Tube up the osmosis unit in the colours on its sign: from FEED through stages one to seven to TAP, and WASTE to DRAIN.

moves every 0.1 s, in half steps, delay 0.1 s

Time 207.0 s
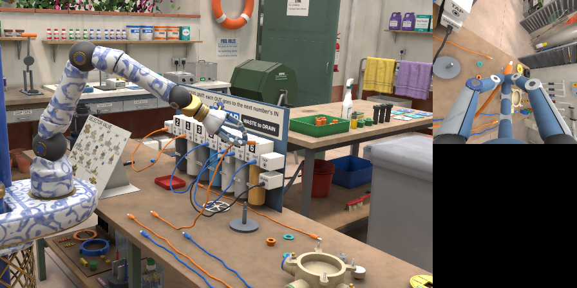C515 R521597635585553505531457415002t500491646i506503645m492507647e393530630

R437524614502494496500
R437516618502494496500
R437508616500496496500
R437502616500494498500
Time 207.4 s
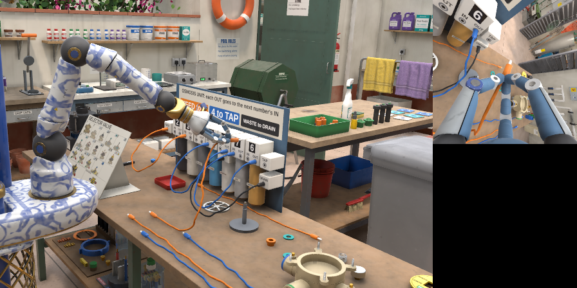C515 R508601660586549509533457416002t500491646i506503646m492507647e386527637

R437496614500494498500
R437488614500494500500
R439482614500492500500
R439480614500490500500
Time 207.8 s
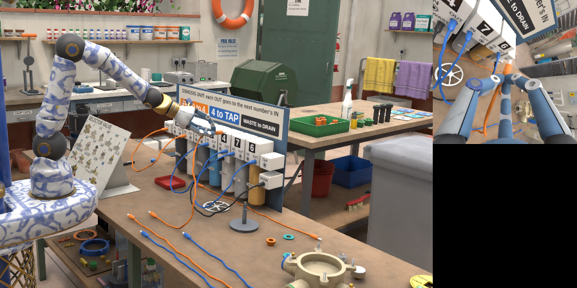C515 R494599684587548512536456418002t500491646i506503646m492507647e380525643

R439478614500490500500
R437478614502490502500
R435482614502490502500
R435488614500490502500e515506515
